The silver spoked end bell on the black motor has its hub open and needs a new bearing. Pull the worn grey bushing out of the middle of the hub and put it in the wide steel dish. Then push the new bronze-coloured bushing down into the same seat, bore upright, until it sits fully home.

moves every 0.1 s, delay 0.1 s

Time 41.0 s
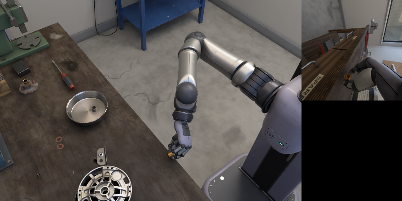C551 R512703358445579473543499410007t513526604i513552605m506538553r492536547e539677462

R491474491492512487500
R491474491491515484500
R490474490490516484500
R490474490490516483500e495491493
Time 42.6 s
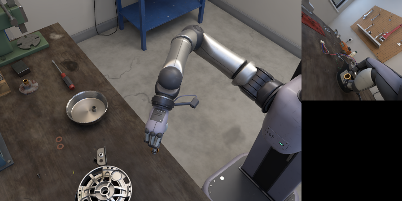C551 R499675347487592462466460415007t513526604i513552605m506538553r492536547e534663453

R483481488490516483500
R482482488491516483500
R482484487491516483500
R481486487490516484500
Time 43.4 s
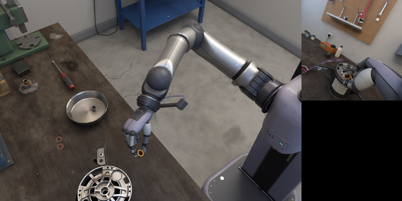C551 R487666338505583444424466444007t513526604i513552605m506538553r492536547e531654443

R479497485490517483500
R479499485490517483500
R479501486490516483500
R479503486490516483500
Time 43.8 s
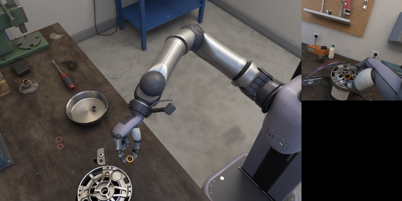C551 R481665334509576436412476460007t513526604i513552605m506538553r492536547e530651439

R479504486491516483500
R480504486491516484500
R480506486491516484500
R479508484492513487500t502513496
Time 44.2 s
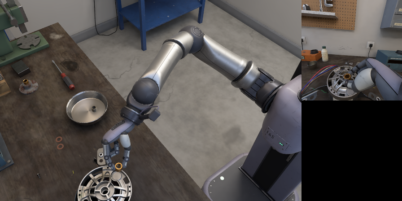C551 R473666329511567426403492479007t513526604i513552605m506538553r492536547e529648431

R478509483494509491500
R479511483497505495500
R482511485
R489508490
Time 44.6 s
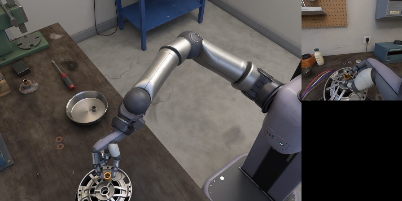C551 R467669324510562422401500487007t513526604i513552605m506538553r492536547e527649426

R495505494
hold
hold
hold
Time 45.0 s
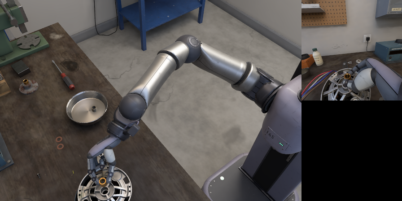C551 R465671322510562422401500487007t513526604i513552605m506538553r492536547e526650422

hold
hold
R502498500
hold
R502498500
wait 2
R502500499502500500500
R502501497505500500500
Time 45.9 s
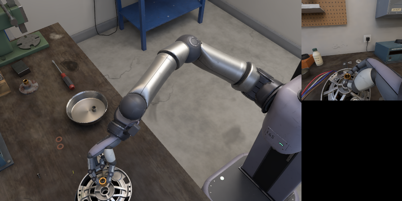C551 R465671322510562422401500487007t513526604i513552605m506538553r492536547e526650422

R501503496508500501500
R501504495510500501500
R501505495511500501500e499499487
R501505495511501501500e499499486
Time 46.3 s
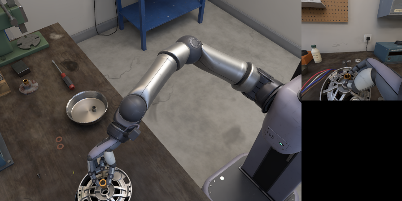C551 R465672321509569428401500487007t513526604i513552605m506538553r492536547e526648419

R501505495511501502500e498501486
R501505494511500502500e499500485
R502505495510500501500e499501487
R502505496
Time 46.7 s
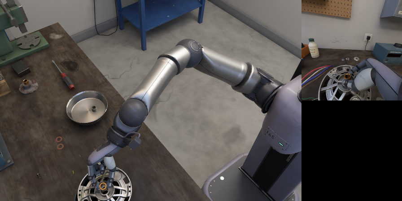C551 R465674320508576436401500488007t513526604i513552605m506538553r492536547e526648415

R501504498
R501504499
R501503499
hold
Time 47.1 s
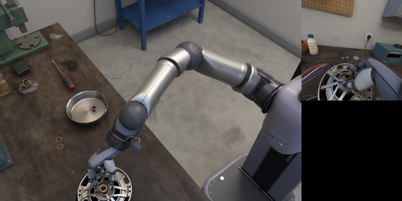C551 R465676319508579439401500488007t513526604i513552605m506538553r492536547e525649413

R502501498
R502500497498500500500
R502500498496500500500
R501500499493500500500
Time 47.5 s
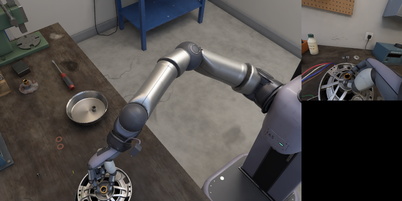C551 R465677319508578439401500488007t513526604i513552605m506538553r492536547e525649413

R501501501489500499500
R501502502486500499500
R501502503485500498500
R501503504486500498500
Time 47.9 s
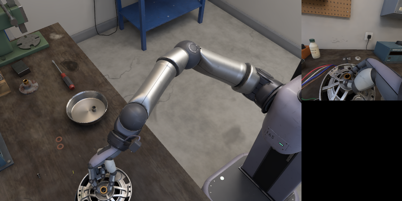C551 R465677319509571430401500488007t513526604i513552605m506538553r492536547e525651416

R501503503488500499500
R501503502491500499500
R501502502
hold
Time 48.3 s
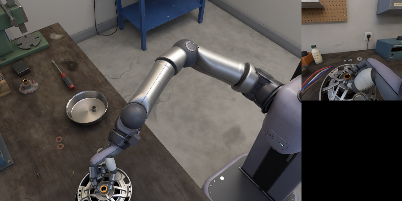C551 R465678320510561421401500488007t513526604i513552605m506538553r492536547e524653421

hold
hold
Rt501509498i501492498
Rt500503499i500497499
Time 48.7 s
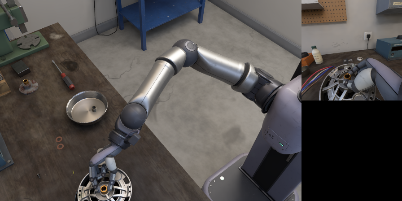C551 R465678320510560421401500488007t513526604i513552605m506538553r492536547e524654422

Rt500499500i500501500
Rt500498500i500502500
Rt500497500i500503500
hold
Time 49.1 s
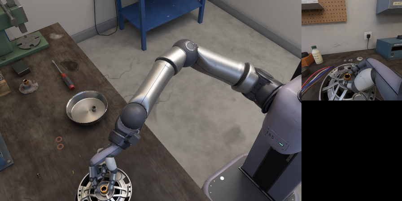C551 R465678320510560421401500488010t513524604i513554605m506538553r492536547e524654422

hold
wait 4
R501496499
R502493499
R502490499m500500501r500500501
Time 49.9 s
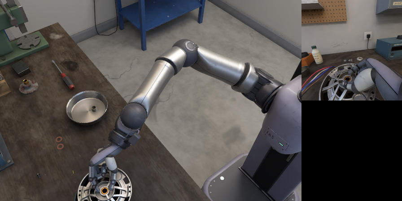C551 R465678320510561421401500488012t513522604i513556605m506538553r492536547e524654422

R502490500i500501500m500499504r500499504
R502492500t500499500m500500505
Rm500500505r500499505
Rr500499504
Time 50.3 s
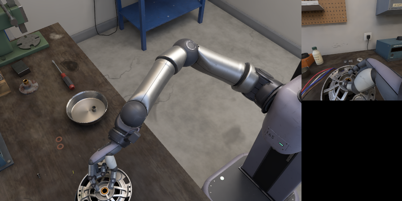C551 R465675320510560421401500488013t513522604i513557605m506537557r492535551e524653422

Rr500499504
Rm500500502
hold
Rt500503500i500497500m500499503
Rt500504500i500496500
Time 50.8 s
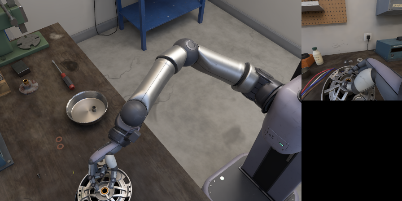C551 R465675320510560421401500488013t513522604i513557605m506537561r492534555e524653422

hold
Rt500504500i500496500
Ri500496500
R500499499t500503500i500496500
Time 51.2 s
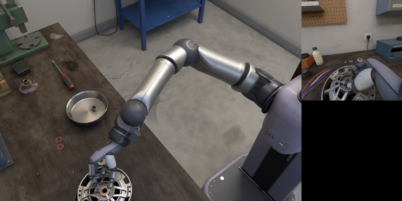C551 R465675320510560421401500488005t513526604i513552605m506536562r492534555e524653422

Rt499503500i500496500
Rt499503500
Rt500501500i500499500
R502499500t501504499i501495499
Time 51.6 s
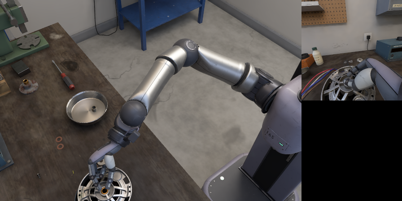C551 R465675320510560421401500488001t512529604i513548605m506537562r492534555e524653421

Rt500502500i500499500
Rt500503499i500496499
Rt501507498i501493497m500500498r500500498
Rt501500500i500499500m499500500r499500500
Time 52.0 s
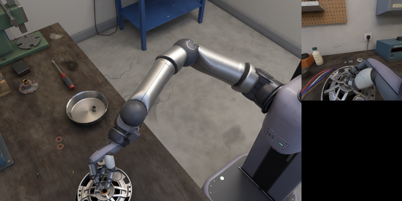C551 R465675320510560421401500488000t513532604i514545605m506537562r492534555e524653421

Rt501503499i501496499m500500499r500500499
R501500500t500502499i500498499m500500497r500500498
R501502500t499498501i499503501m500500501r500500501
R501503500
R501504499r500500502
R501503499
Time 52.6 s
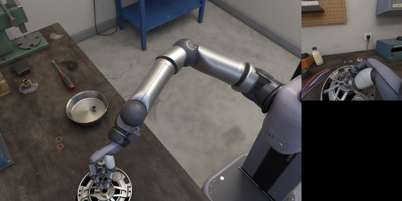C551 R465676320510560421401500488000t513531604i514546605m505536562r491534555e524653422

R501503499i500501500
R501503500
R501503500
R501503500
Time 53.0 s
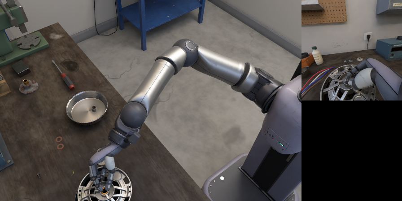C551 R465677320510560421401500488000t512531604i513547605m505536562r492534555e524653421

R502503500
R502503500
R502503500
R501501499t499500500
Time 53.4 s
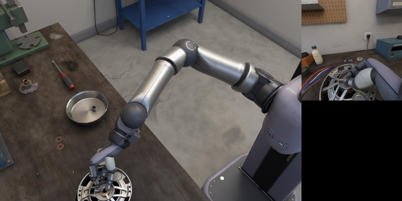C551 R465678320510560421401500488000t513531604i514547605m505537562r492534555e524654422

R501499499
R501496499
R501494499
hold
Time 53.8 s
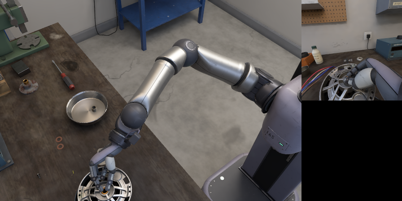C551 R465677320510561421401500488000t513532604i514547605m505537562r492534555e524653422

hold
hold
hold
hold
R504489501t500491500i499509500
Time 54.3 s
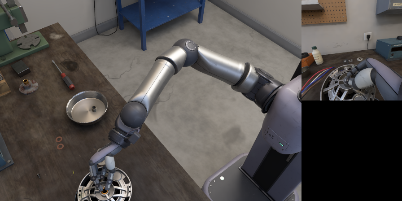C551 R465677320510561421401500488000t512532604i514547605m505537562r492534555e524653422

R507479504t500483500i499517500
R514468509t500475500i499524500
R521464514t500472500i499527500
R531464520t500473499i500525499
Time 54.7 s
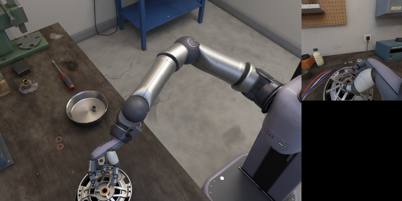C551 R467671322510560421401500488025t512513605i513566606m505537562r492534555e525652423

R537467525t500480499i500518498
R540473528i501510498
R538479527
R532486522
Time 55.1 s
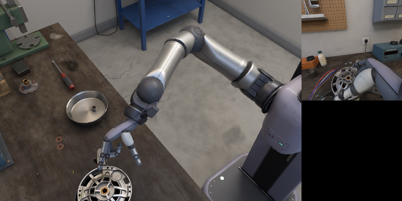C551 R479660330509560421401500488060t512490603i513589604m505537562r492534555e530648435

R525491516
R516494509
hold
hold
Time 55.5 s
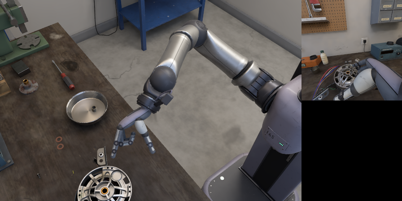C551 R485658335510560421401500488061t512489603i513589604m505537562r492534555e532649440

hold
hold
hold
hold
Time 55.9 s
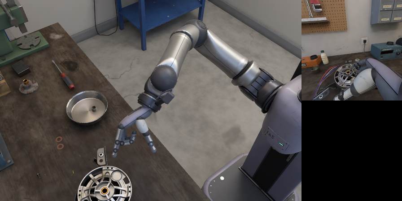C551 R485658335510560421401500488061t512489603i513589604m505537562r492534555e533649441

hold
hold
hold
hold
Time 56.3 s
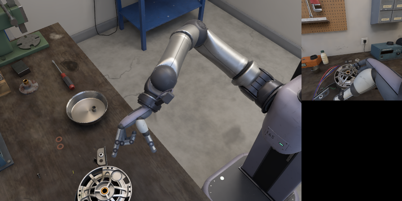C551 R485658335510560421401500488061t512489603i513589604m505537562r492534555e533649441

done
